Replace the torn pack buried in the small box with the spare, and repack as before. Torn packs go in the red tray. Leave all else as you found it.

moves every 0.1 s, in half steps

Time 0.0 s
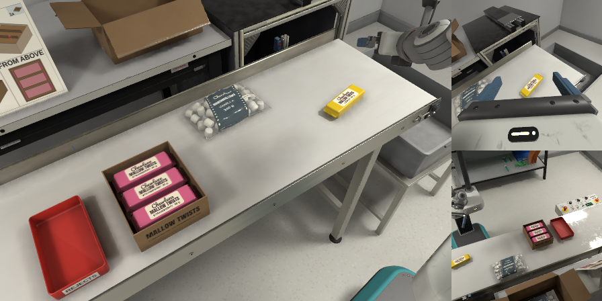C549 R592622435497551586599512497110e638531330

hold
B501500502
B503500508
B505500518
B508500531
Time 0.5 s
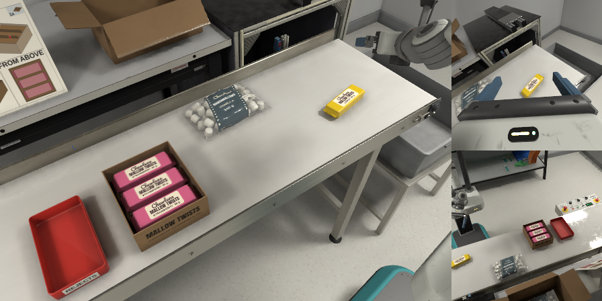C549 R591622436496551586599512497110e637531331

R498500499 B511501544
B514501555
B516501566
R498500499 B518502575
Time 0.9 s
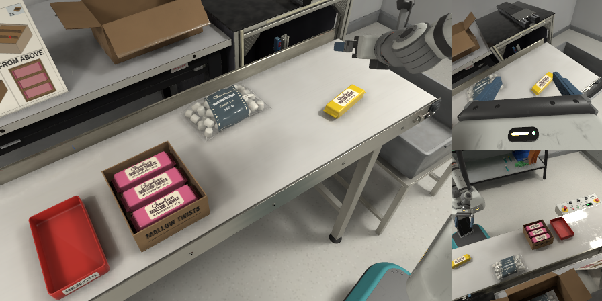C549 R575622433488551585599512507110e632531333

B521503586
B523504596
R496500498 B525504601
B526505608
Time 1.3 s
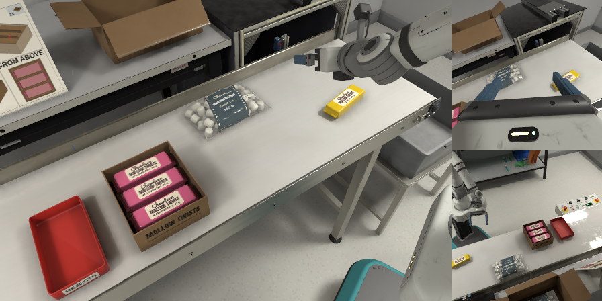C549 R548622423472552581596511526110e622531335

B528507612
B527507611
B524504608
B527509603
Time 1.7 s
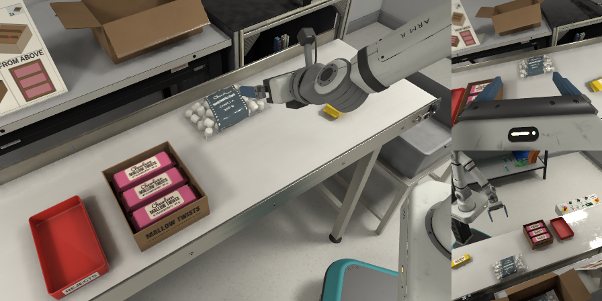C549 R515622398451551570585512551110e610531335

B530513591
B526506580
B526507582
B527512574
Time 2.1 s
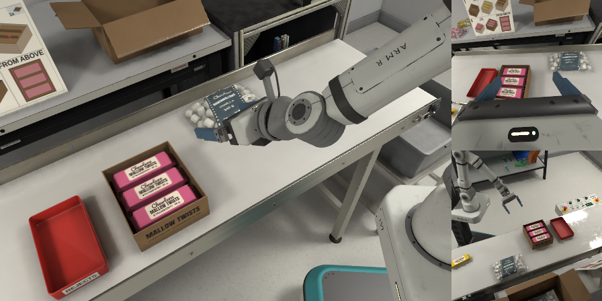C549 R489621368434551555569513571110e596531330

B521507569
R511496514 B519508569
B519513553
B516512548
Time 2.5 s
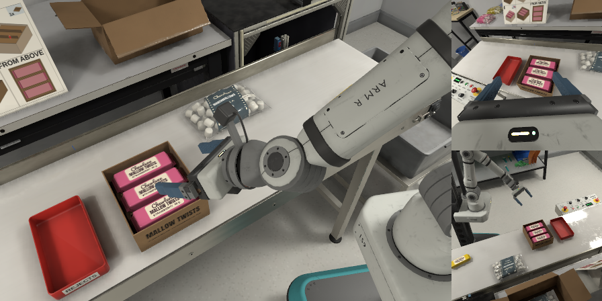C549 R473622339425551541553511584110e587531325

B512510545
B510513536
R497502492 B507514528
B504513523
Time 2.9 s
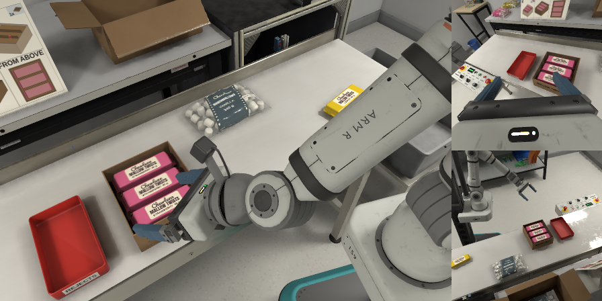C549 R467623323421551533544511589110e582531322

B502514516
R499500502
hold
R502498505
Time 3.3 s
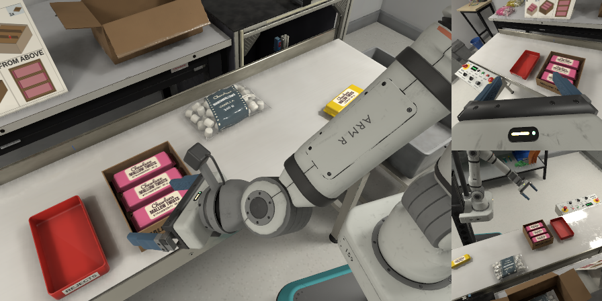C549 R466623322420551531542511590110e580531322

hold
hold
hold
hold
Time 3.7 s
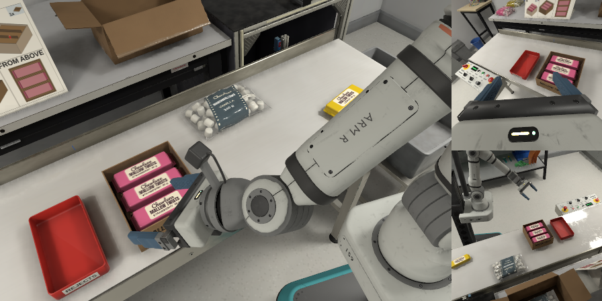C549 R466622322420551531542512590110e581531322

hold
hold
R495492511502494496460 B500500500
R487492523501488492460
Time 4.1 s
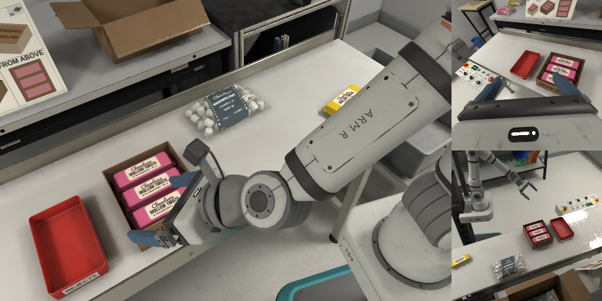C549 R465621322420552529540510591107e581531322

R482518540501482483460
R485548557504476477460
R492568565503474473463
R496576566505474469500
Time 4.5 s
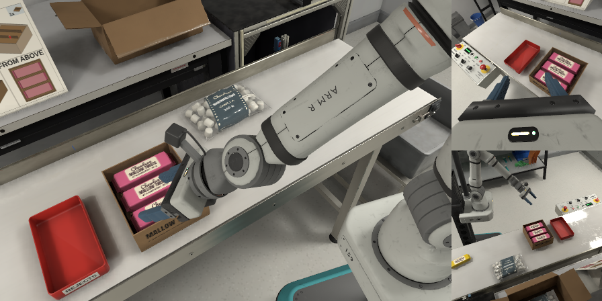C549 R462630332425563519527504596076e576532324

R503572565505474469500
R507568562503474469500
R508566559503472470500
R506562553501470474500
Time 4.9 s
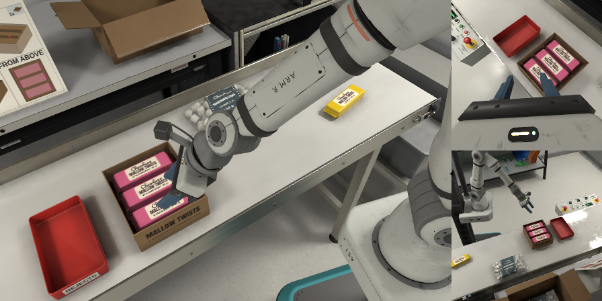C549 R463645347439579506506496600057e566534329

R506556549499468478500
R503550546498466481500
R498542539498462486500
R493536534497460492500
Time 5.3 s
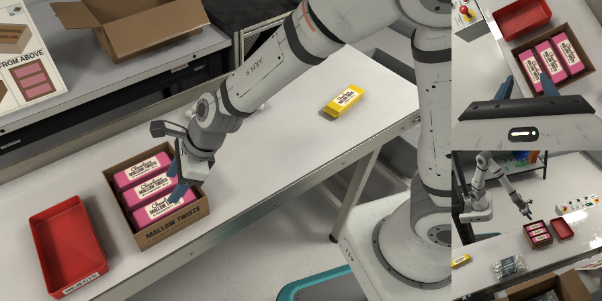C549 R464655355450586491480498598057e555538337

R488532527495460498500
R484532526495462502500
R479534521495464506500
R479538517495468511500
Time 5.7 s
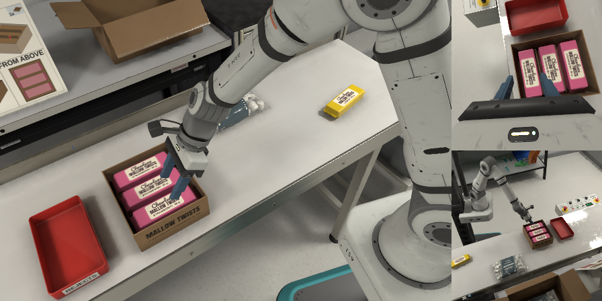C549 R460662360453584475454501589057e546544346

R482540510495478511500
R489538504499488508500
R497524501
R500508500500498500500
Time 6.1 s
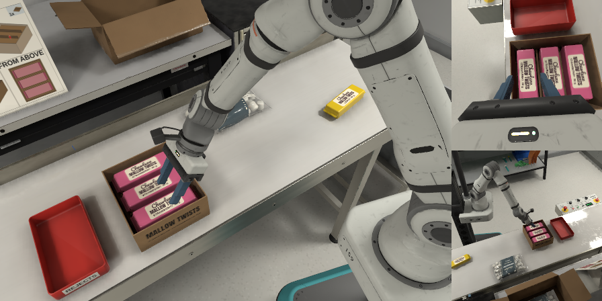C549 R458669361451582470447500585057e539549351

hold
R500498500500500500500
R500500500
hold
hold
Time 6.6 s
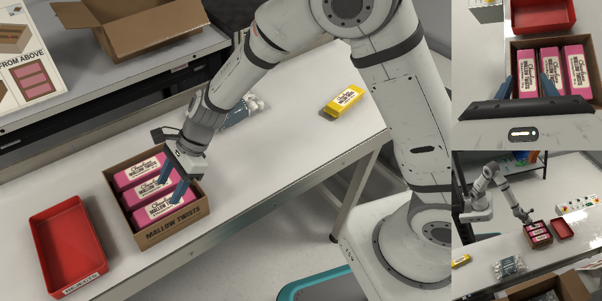C549 R458669361451582470447500585057e539549351

R487510494
R475522487
R475538487
R484544491
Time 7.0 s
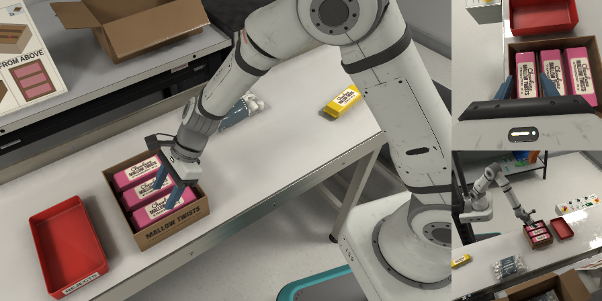C549 R455672360451582470447500585057e535552352

R495540496
R498532499
R500518500
R500510500
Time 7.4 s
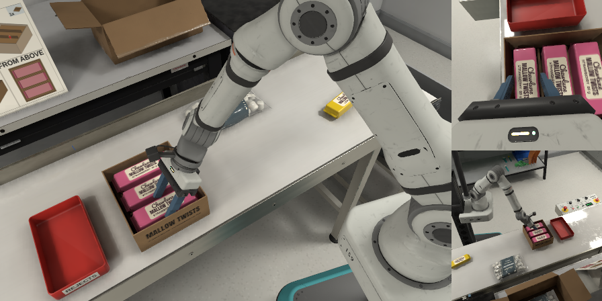C549 R454680359452582469447500585057e530556353

hold
hold
R500498500500500500491
hold
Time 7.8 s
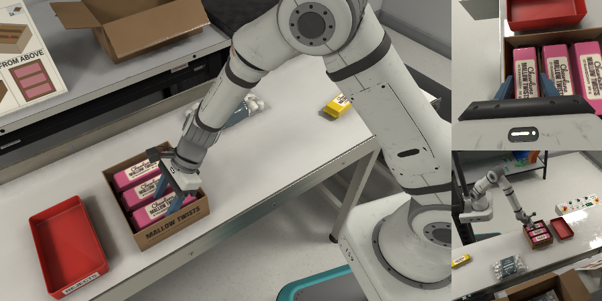C549 R454680359452582469447500585054e530556353

hold
hold
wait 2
R500474500
R502446501
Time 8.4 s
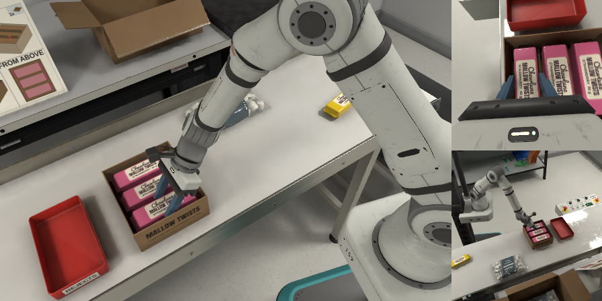C549 R453679359452582469447500585051e531555353

R509416504
R519404511
R550420525
R583450540
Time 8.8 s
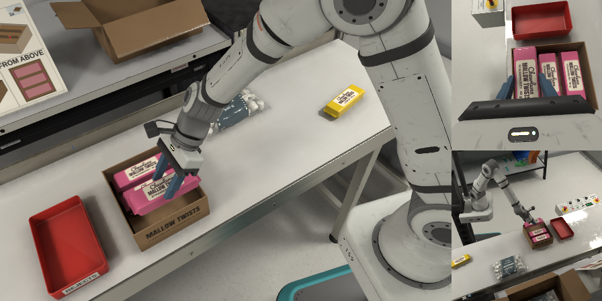C549 R458661361451582470447500585051e543546349

R600478550
R605494554
R606504553
R606510553
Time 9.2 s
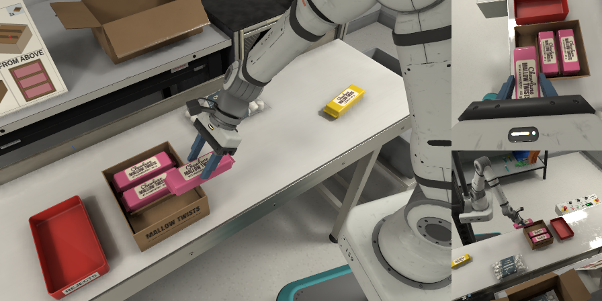C549 R479659372451582470447500585051e556541352

R602526551
R595544548
R576570537
R552584526
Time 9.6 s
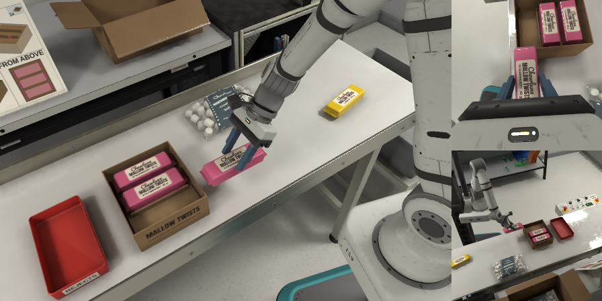C549 R498667381451582470447500585051e560542359

R529580513
R512558508
R504530500500500500500
hold
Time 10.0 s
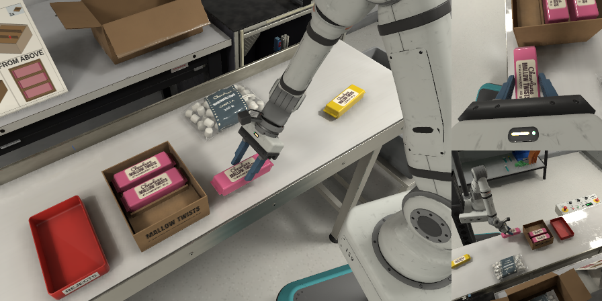C549 R502680383452582469447500585051e556548369

hold
R500500500
hold
hold
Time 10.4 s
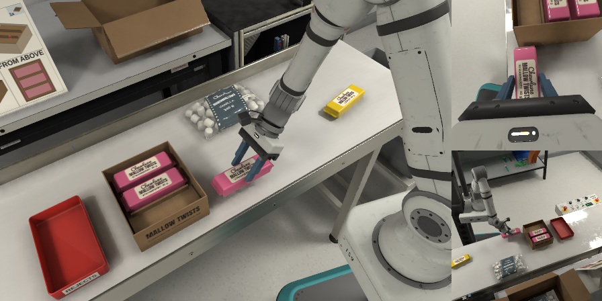C549 R502680383452582469447500585051e555548369

hold
R500520500
R500542500
R499550502
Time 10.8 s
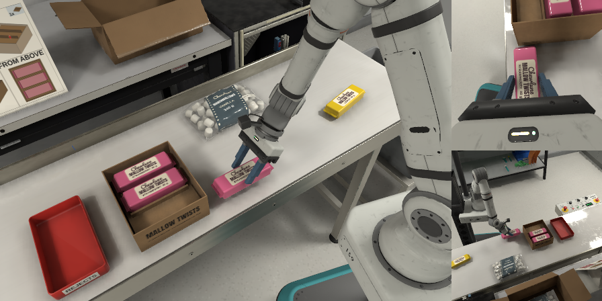C549 R502683383452582469447500585051e553551372

R499540502
R500522500
R500510500500500500515
R500502500500500500506
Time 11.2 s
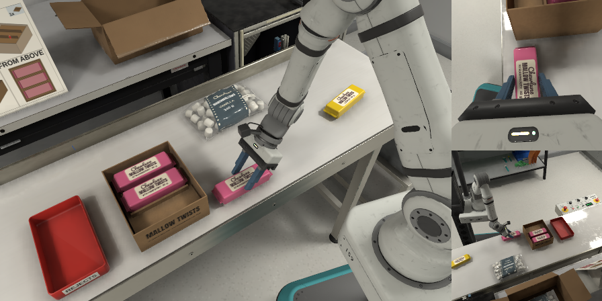C549 R502690383452582469447500585051e550555376

hold
hold
hold
hold
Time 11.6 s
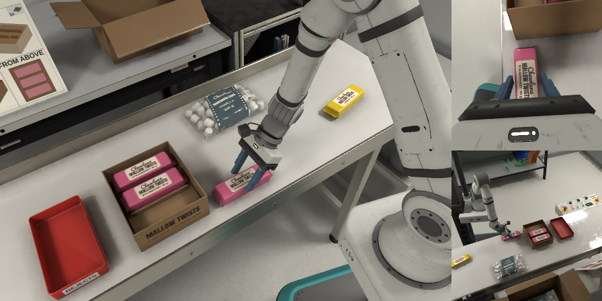C549 R502690383452582469447500585057e550555376

hold
hold
R501476498
R498448499
R486420498499500502500
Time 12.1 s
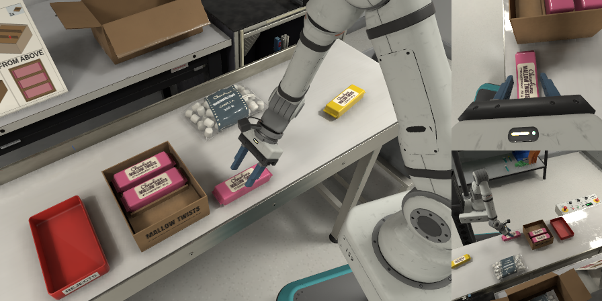C549 R502683383451582469447500585057e553551373

R465408495498500505500
R433416492494500508500
R409434487492500512500
R390458485491500516500
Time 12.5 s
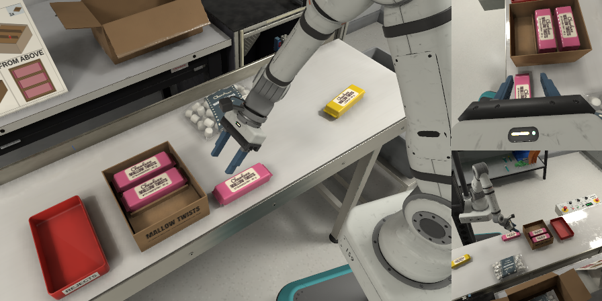C549 R487667381446577466447500585057e555545363

R382472484490500517500
R380482483488500517500
R380488483490500517500
R384494485490500517500
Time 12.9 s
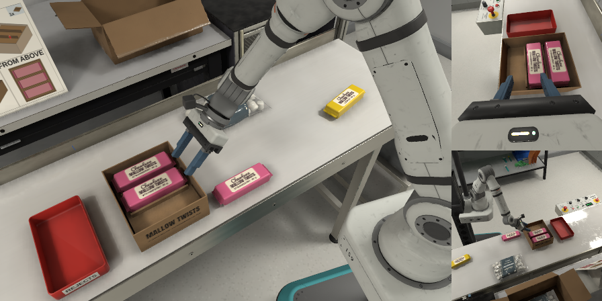C549 R463664377438568461446500584057e545550363

R394502487491500516500
R421514490492502512500
R452524494496502509500
R481518498
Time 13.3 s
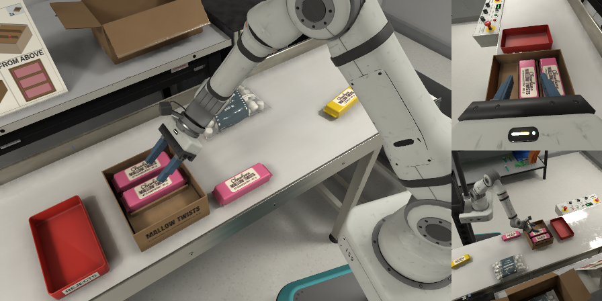C549 R449667375434562458447500585057e535558365

R495508502
hold
hold
R500500500
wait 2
R488514492
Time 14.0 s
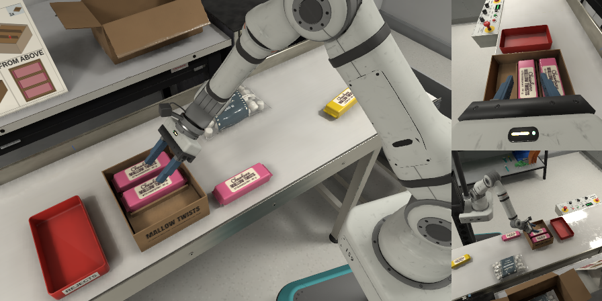C549 R448667376433561458447500585057e534558365

R478530486
R479546484
R487550490500502500500
R495544496
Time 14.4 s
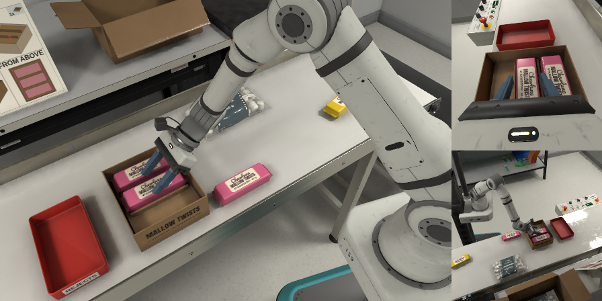C549 R444676373433561459447500585057e529564366

R496534498
R498520499
R500510500
hold
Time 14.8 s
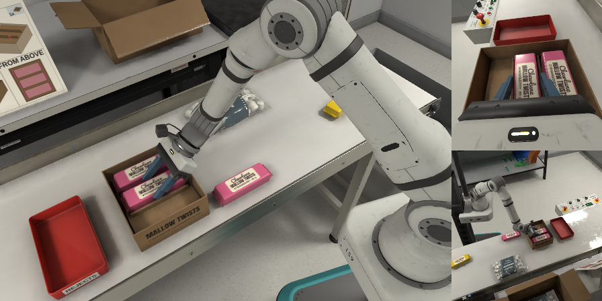C549 R444680373433561459448500585057e526567368

hold
R500498500500500500490
hold
hold
hold
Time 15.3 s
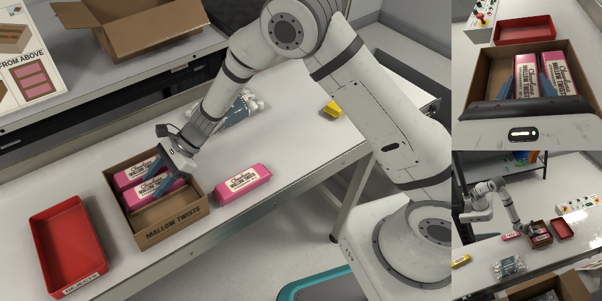C549 R444680373433561459448500585051e526567368

hold
R501500498
hold
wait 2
R500476500
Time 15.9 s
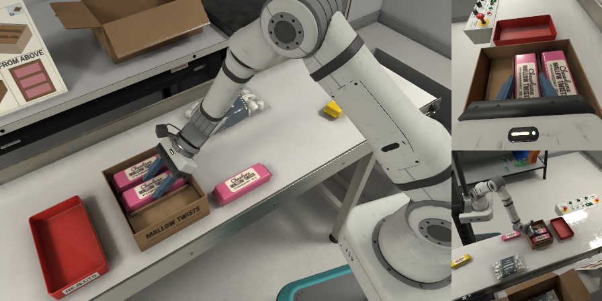C549 R444680373433561459448500585051e526567368

R502450501
R507420503
R519412511
R547430526
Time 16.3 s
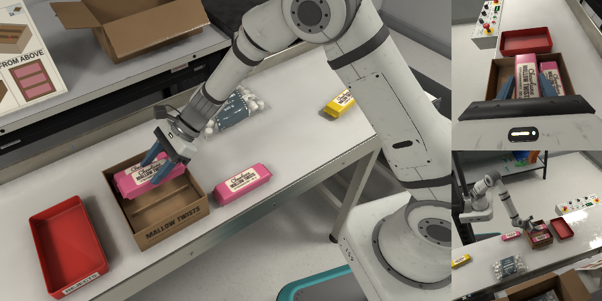C549 R447664374433562459448500585051e533558364

R579460545
R596486555
R600498556
R599506554500498500500
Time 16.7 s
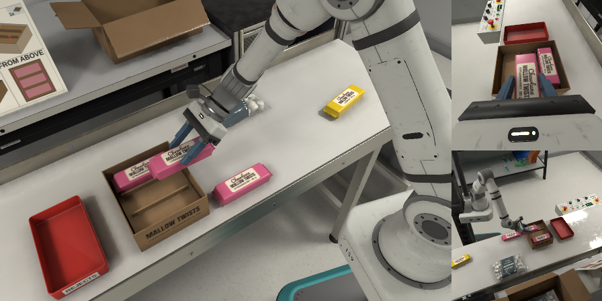C549 R463661384433561459448500585051e545553368

R599510554
R597522553
R591534550
R576558541
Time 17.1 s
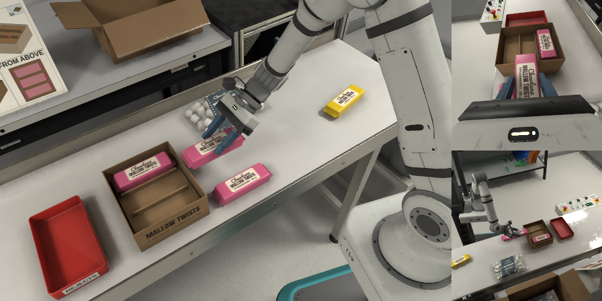C549 R485667395433561458447500585051e553553375

R558572533
R533568519
R514550508
R504528502
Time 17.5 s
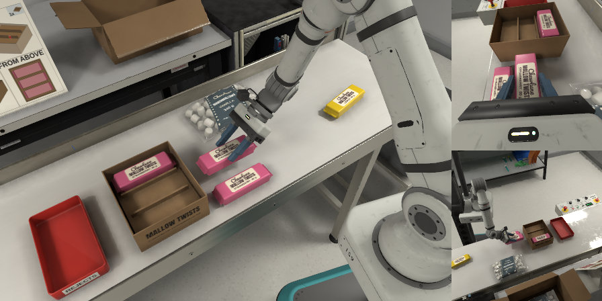C549 R491679399433561458447500585051e553560385

hold
hold
hold
hold
R500522500
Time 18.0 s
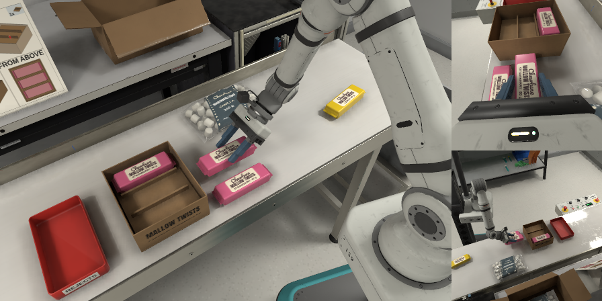C549 R491680399433562458447500585051e553561386

R500544500
R500550500
R500540500
R500524500
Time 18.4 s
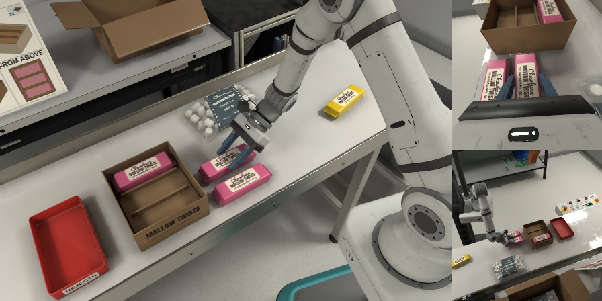C549 R491688399433562458447500585051e550567391

R500512500500500500514
R500504500500500500506
hold
hold
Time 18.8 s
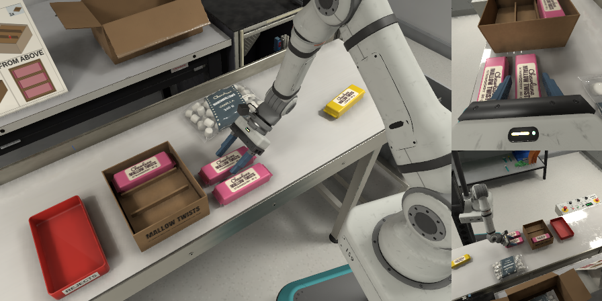C549 R491690399433561458447500585065e550569392

hold
hold
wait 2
R500474500
R498446499
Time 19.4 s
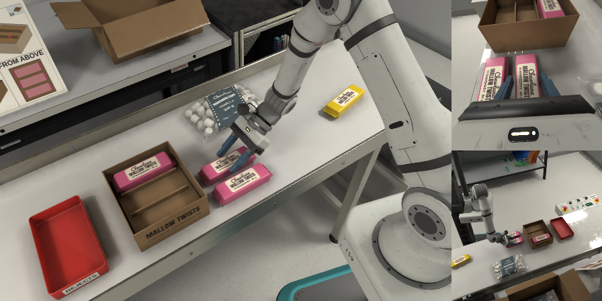C549 R491689399433561458447500585057e550568391

R484418497502500496500
R466408493502500495500
R437418489506500492500
R413438484508500488500
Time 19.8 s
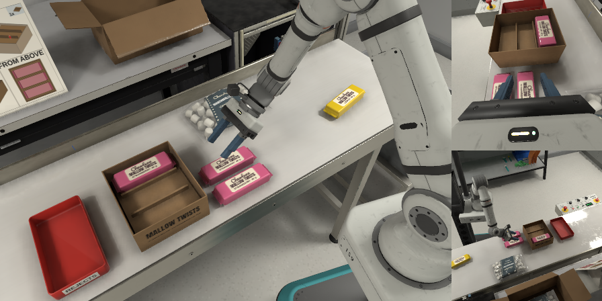C549 R485671398435565460447500585057e552556379

R396462483508500486500
R389476483509500484500
R387486482509500484500
R387490482509500484500
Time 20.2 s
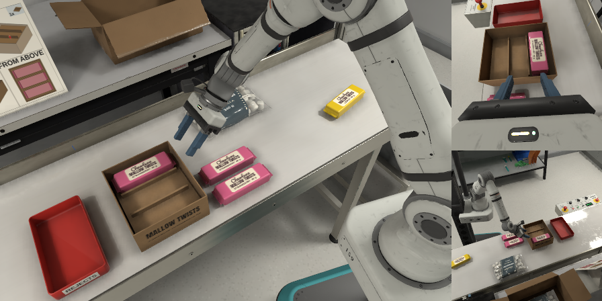C549 R462665394443574464447500585057e542555370

R392496482511500485500
R399502485510500487500
R424514488507500490500
R453524492
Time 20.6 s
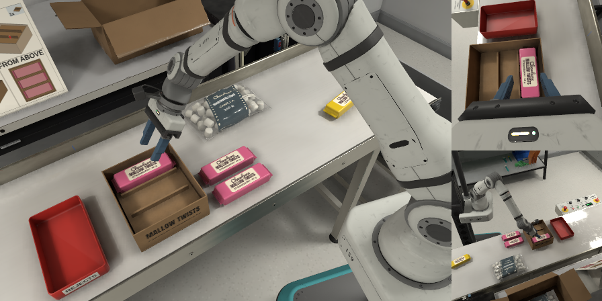C549 R442666391451581469447500585057e531561366

R482518496501500498500
R496506500
hold
hold
hold
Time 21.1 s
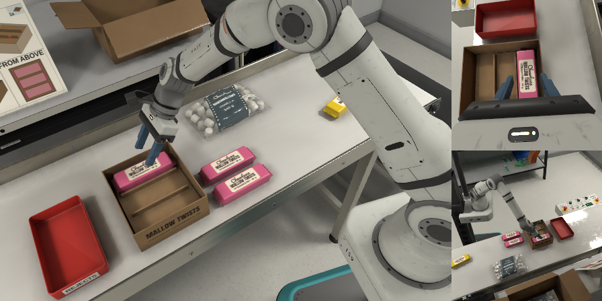C549 R440668390451582469447500585057e529564366

hold
hold
R502498501
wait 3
R490512493
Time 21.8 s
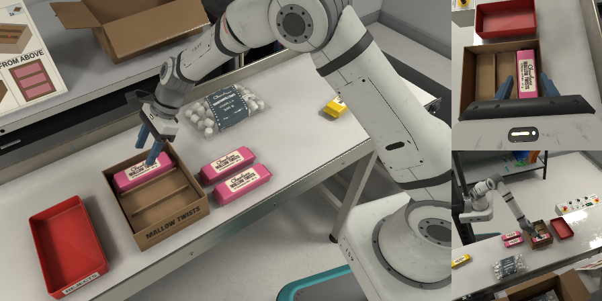C549 R440668390451582469447500585057e529563366

R480526486
R479540484
R487544490
R495540496502502501500
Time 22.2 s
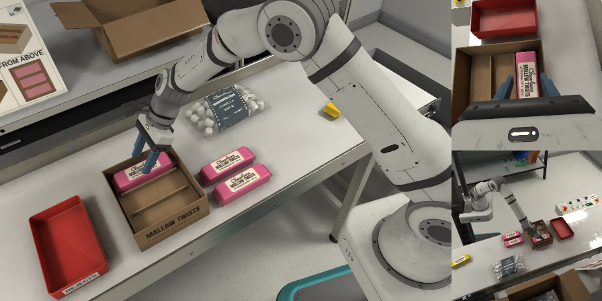C549 R436674388452582469447501585057e525568367

R498530499
R501518498500500500500
R500510500
hold
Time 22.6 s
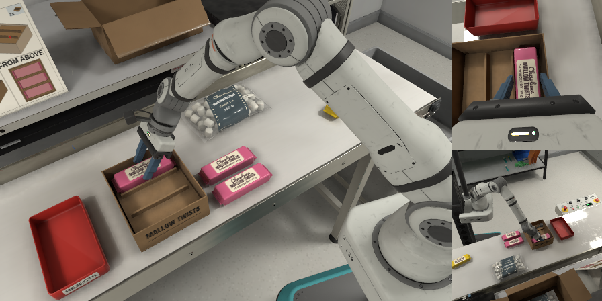C549 R436680387451582470447500585057e523570368

hold
R500498500500500500490
hold
hold
hold
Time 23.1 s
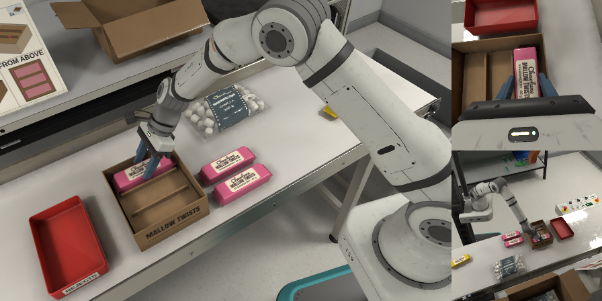C549 R436680388451582470447500585052e523570368

hold
hold
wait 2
R502476501
R502450501
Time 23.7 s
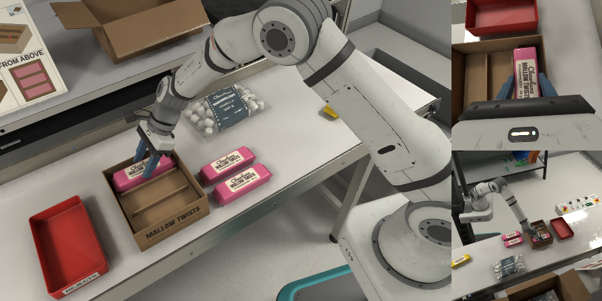C549 R436677388451582470447500585051e524569367

R508422506
R519414511
R548432530
R578460546
